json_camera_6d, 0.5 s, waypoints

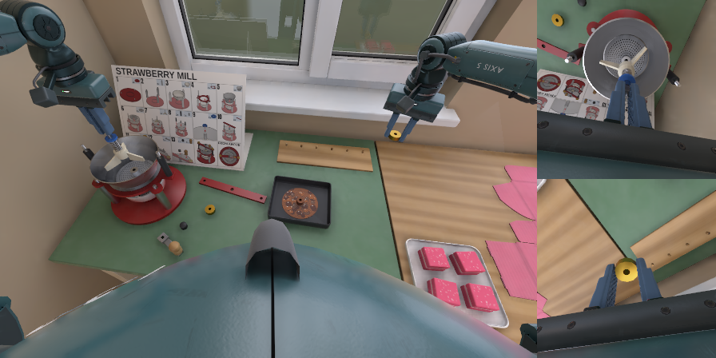R 337 -119 620, 1 61 79, -87 -39 31, 27. L -374 -116 535, -1 62 79, -99 -10 7, 6. Base. Head 1 53. Camera 623, 0 -61 -79
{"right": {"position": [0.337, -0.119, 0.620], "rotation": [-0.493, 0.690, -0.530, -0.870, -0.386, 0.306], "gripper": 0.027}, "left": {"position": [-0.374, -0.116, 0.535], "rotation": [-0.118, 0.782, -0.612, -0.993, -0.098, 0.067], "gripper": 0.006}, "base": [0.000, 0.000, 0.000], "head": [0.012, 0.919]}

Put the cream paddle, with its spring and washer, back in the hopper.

{"right": {"position": [0.337, -0.119, 0.620], "rotation": [-0.493, 0.690, -0.530, -0.870, -0.386, 0.306], "gripper": 0.021}, "left": {"position": [-0.374, -0.097, 0.561], "rotation": [-0.118, 0.784, -0.609, -0.993, -0.100, 0.064], "gripper": 0.000}, "base": [0.000, 0.000, 0.000], "head": [0.012, 0.917]}
